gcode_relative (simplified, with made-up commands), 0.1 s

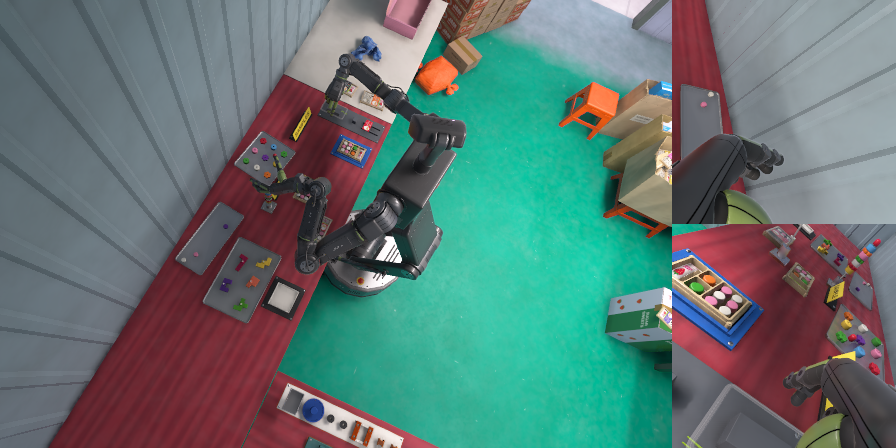R 534 -306 69, 0 1 -100, -17 98 1, 96, tips 15 -12 123, 23 106 124, 6 94 126, -10 40 66, -22 39 60. L 478 325 424, 93 -33 -18, -23 -88 42, 96, tips 15 12 123, 21 -106 124, 4 -106 125, -13 -107 122, -28 -104 102. Base. Camera 52 843 1761, 7 -35 -93, -82 -55 14

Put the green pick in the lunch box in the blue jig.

T1 M100 (middle) -0.1 2.6 -0.6
